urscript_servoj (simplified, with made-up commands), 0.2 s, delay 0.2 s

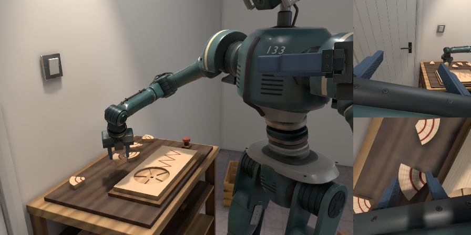R joints 32 61 -47 100 46 -102 -44, 388 -445 96, -12 -42 -90, -96 29 0, 52. L joints 30 35 38 119 -74 94 -30, 388 306 519, 55 -84 -7, -83 -52 -21, 110. Torso joints 484. Base. Camera 728 614 591, -47 -83 -31, -86 50 -3
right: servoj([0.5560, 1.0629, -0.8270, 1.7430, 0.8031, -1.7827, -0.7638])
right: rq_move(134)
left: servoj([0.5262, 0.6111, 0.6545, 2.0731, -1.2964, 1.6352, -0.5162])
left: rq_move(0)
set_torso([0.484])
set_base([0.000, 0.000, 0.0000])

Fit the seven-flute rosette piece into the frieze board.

right: servoj([0.5780, 0.9954, -0.7564, 1.6730, 0.9691, -1.9724, -0.2764])
right: rq_move(169)
